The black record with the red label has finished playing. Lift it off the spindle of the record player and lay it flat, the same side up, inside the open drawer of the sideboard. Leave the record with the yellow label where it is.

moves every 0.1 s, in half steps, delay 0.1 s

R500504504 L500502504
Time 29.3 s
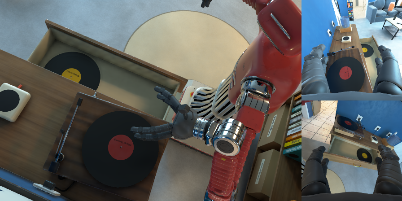C569 R563708442451542423415457531126t518426647i518574647m482574647r482426647e623757517 L516685306417540538546510588126t518574647i518426647m482426647r482574647e582732253

R500500504 L500496504
R500490504e490464499 L500488504e500510502
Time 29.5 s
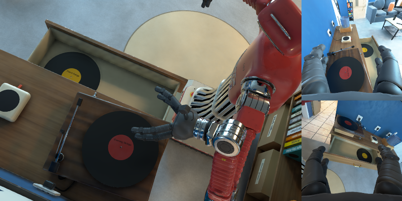C569 R563708442451542423415457531126t518426647i518574647m482574647r482426647e623757517 L516685306417540539546510588126t518574647i518426647m482426647r482574647e582732253

R500476504e498448502 L500474504e500500502
R502464502500500502500e500436500 L502462502e502488502
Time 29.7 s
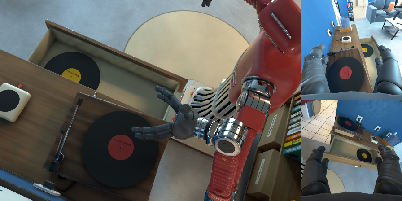C569 R563707442451542423415457531126t518426647i518574647m482574647r482426647e624755518 L516684306417541538546510588126t518574647i518426647m482426647r482574647e582731253

R500458502e496430498 L500454504e502478500
R498450504e490424497 L500444504500500500500e502468500
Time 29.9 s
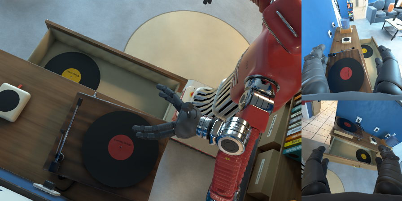C569 R564701441451542423415456530126t518426647i518574647m482574647r482426647e626750518 L517678306417540538546510588126t518574647i518426647m482426647r482574647e582727253

R497454506e490432495 L500452504e504476500
R499462506e493438493 L498460504e504484500
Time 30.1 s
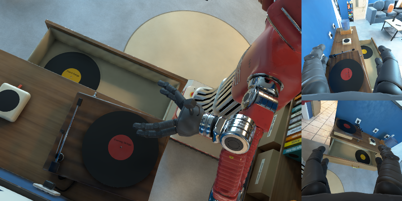C569 R564695442451542423415457531126t518426647i518574647m482574647r482426647e627744519 L517672306417540539546510588126t518574647i518426647m482426647r482574647e582721253

R500466504e493440491 L498462504e502486500
R498462504e491438491 L498458504e502482500
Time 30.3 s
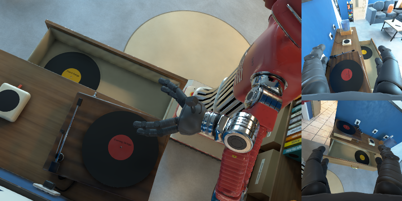C569 R564691442451542423415456530126t518426647i518574647m482574647r482426647e628739519 L517668306417540539546510588126t518574647i518426647m482426647r482574647e583716252

R498460504e491436491 L497456506e502482500
R498462504e491438493 L497458506e502482502
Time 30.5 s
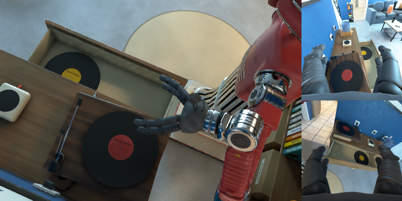C569 R564687442451542423415456531126t518426647i518574647m482574647r482426647e629734518 L517664306417540539546510588126t518574647i518426647m482426647r482574647e583712252

R498460504e489438493 L497456506e500482502
R497466506e489442493 L497462506e500488502
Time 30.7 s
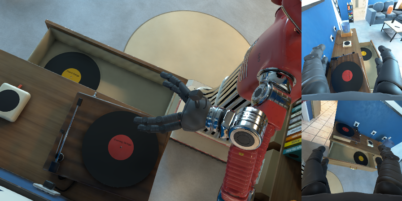C569 R564682441451542423415456531126t518426647i518574647m482574647r482426647e630729518 L517659306417540539546510588126t518574647i518426647m482426647r482574647e584707252

R497466506e489444493 L498462504e500488502
R497468506e489446491 L498464504e498490504
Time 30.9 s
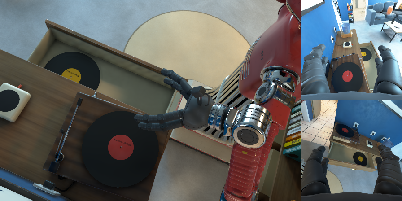C569 R564678442451542423415456530126t518426647i518574647m482574647r482426647e631724518 L517655306417540539546510588126t518574647i518426647m482426647r482574647e584702252

R498464504e489442491 L495458506e498486504
R498464504e489442493 L495460506e496488504
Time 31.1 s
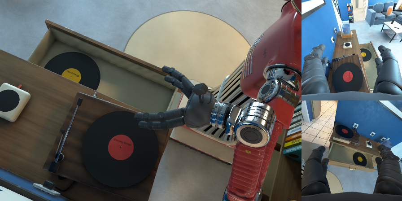C569 R563674442451542423415457531126t518426647i518574647m482574647r482426647e632719518 L517651306417540539546510588126t518574647i518426647m482426647r482574647e585698252

R497464506e487442493 L495462506e496490504
R495468506500500498500e487446493 L497464506e493492505
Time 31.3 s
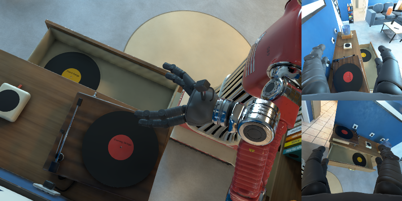C569 R563670442451542423415456531126t518426647i518574647m482574647r482426647e632715517 L516646306417540539546510588126t518574647i518426647m482426647r482574647e585693251

R496474504e491450493 L495468508e489500509
R496486504e493460493 L495478506e485512511
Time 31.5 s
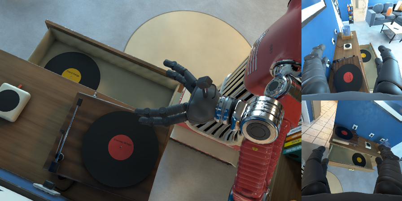C569 R563667442451542423415457530126t518426647i518574647m482574647r482426647e633711517 L516644306417540539546510588126t518574647i518426647m482426647r482574647e586689251

Re490476495 Le485526511
L495500508
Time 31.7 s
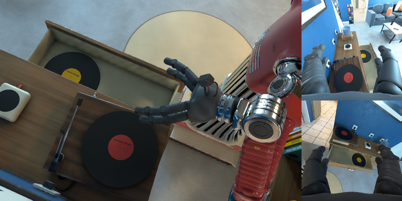C569 R563665442451542423415457530126t518426647i518574647m482574647r482426647e634707517 L516641306417540538546510588126t518574647i518426647m482426647r482574647e585687252

hold
hold
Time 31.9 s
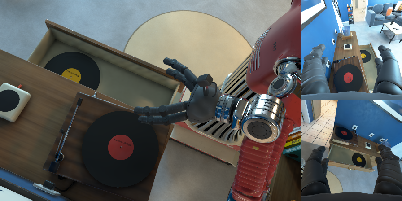C569 R563665442451542423415457530126t518426647i518574647m482574647r482426647e635707517 L516642306417540539546510588126t518574647i518426647m482426647r482574647e585687252

L500496504
L497502506498502500500t500498500i500502500m500502500r500498500
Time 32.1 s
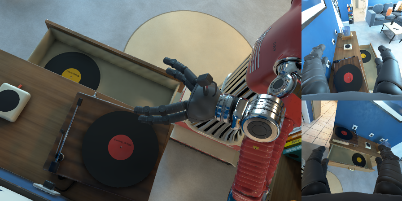C569 R563665442451542423415457530126t518426647i518574647m482574647r482426647e634707517 L516642306417540539546510588126t518574647i518426647m482426647r482574647e585687252

L489522513494510495500t500494500i500506500m500506500r500494500
L478546522491520493500t500491500i500509500m500509500r500491500
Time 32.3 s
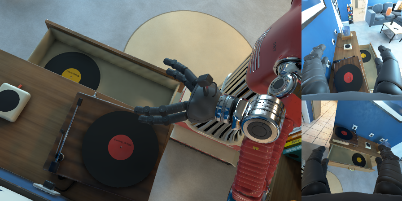C569 R563665442451542423415457530126t518426647i518574647m482574647r482426647e634707517 L516642306418541539547511587126t518573647i518427647m482427647r482573647e585688252

L469580531485534492500t500490500i500510500m500510500r500490500
L462606538479546492500t500491500i500510500m500510500r500490500
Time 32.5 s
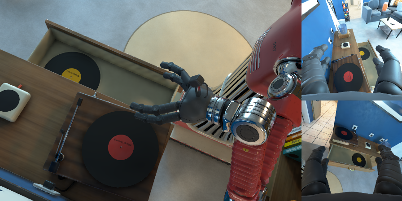C569 R563665442451542423415457530126t518426647i518574647m482574647r482426647e634707517 L514649308423545545555513582116t518566647i518434647m482434647r482566647e584690253

L464620541477554494500t500493500i500510500m500510500r500490500
L467622543476556498500t500494500i500511500m500511500r500489500
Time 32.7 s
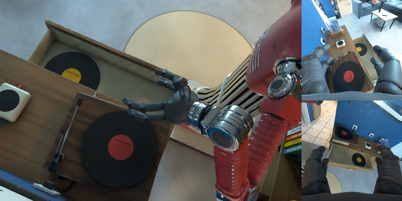C569 R563665442451542423415457530126t518426647i518574647m482574647r482426647e634707517 L510661312433551554570517570104t518560647i518440647m482440647r482560647e582697255

L471620543474556503500t500495500i500511500m500511500r500489500
L475622548469558509500t500494500i500511500m500511500r500489500
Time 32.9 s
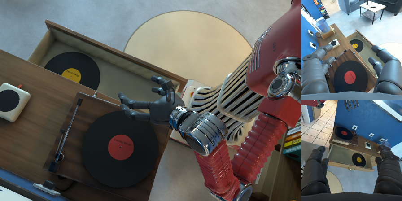C569 R563665442451542424415457530126t518426647i518574647m482574647r482426647e634707517 L508675317446556562583522552094t518556647i518447647m482447647r482553647e580705258

L479614550464560514500t500493500i500511500m500511500r500489500
L482612554460562520500t500492500i500512500m500512500r500489500
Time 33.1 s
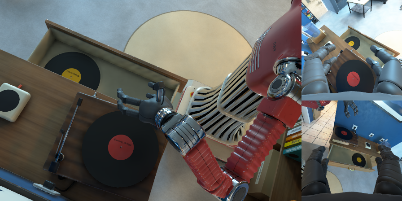C569 R563665442451542424415457530126t518426647i518574647m482574647r482426647e634707517 L506688321457562566590531530084t518553647i518453647m482453647r482547647e579710260

L487602551456560522500t500492500i500512500m500512500r500488500
L491594545454558521500t500491500i500512500m500512500r500488500e489504511
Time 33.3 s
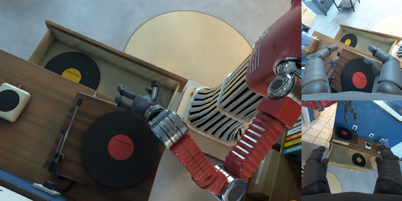C569 R563665442451542424415457530126t518426647i518574647m482574647r482426647e634707517 L505700327467569565591540503072t518548647i518460647m482460647r482540647e578711262

L496586538452556521500t500491500i500511500m500511500r500488500e487500511
L499584532450556519500t500491500i500511500m500511500r500488500e487498509
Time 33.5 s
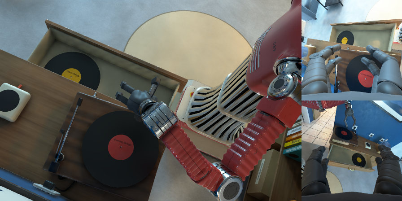C569 R563665442451542424415457530126t518426647i518574647m482574647r482426647e634707517 L505709330474578558586546477059t518542647i518467647m482467647r482533647e575710263

L502576522448554517500t500491500i500512500m500512500r500488500e489494505
L507572515446554517500t500490500i500506500m500506500r500494500e494494503
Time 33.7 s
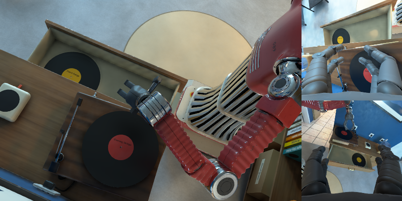C569 R563665442451542424415457531126t518426647i518574647m482574647r482426647e634707517 L505718333479586547575545452047t518536647i518474647m482474647r482526647e572711266

L509570507446554515500t500489500i500506500m500506500r500495500
L512564499446552513500t500489500
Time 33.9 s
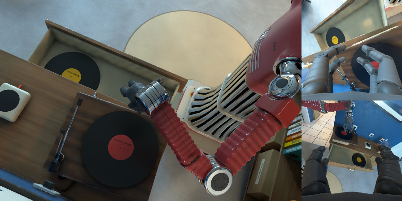C569 R563665442451542424415457530126t518426647i518574647m482574647r482426647e634707517 L506726333482593533561537429036t518530647i518478647m482478647r482521647e569711269

L515562495445554510500t500494500
L517556494445554508500t500494500
